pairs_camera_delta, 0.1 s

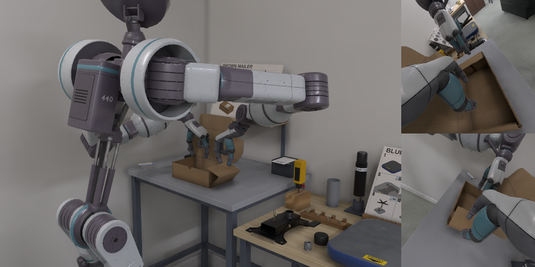R 108 123 1879, 0 98 20, -66 -15 74, 19, tips 21 31 153, 23 85 155, 8 56 96. L -8 98 2034, 5 96 28, -82 -12 56, 38, tips 22 -18 153, 22 -99 155, 8 -54 93. Base. Camera 637, 0 -98 -21

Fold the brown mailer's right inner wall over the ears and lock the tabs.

R: position x=-2 y=+6 z=+4 rotation rx=-0.7 ry=-0.2 rz=+0.3 grip=+1 thumb thumb_x=+0 thumb_y=+0 thumb_z=+0 index index_x=+0 index_y=+0 index_z=+0 middle middle_x=+0 middle_y=-1 middle_z=-2 | L: position x=-1 y=+7 z=+4 rotation rx=-0.6 ry=+0.0 rz=+0.3 grip=+1 thumb thumb_x=+0 thumb_y=+0 thumb_z=+0 index index_x=+0 index_y=+0 index_z=+0 middle middle_x=+0 middle_y=+0 middle_z=+0 | base forward=+0 left=+0 turn_left=+0.0
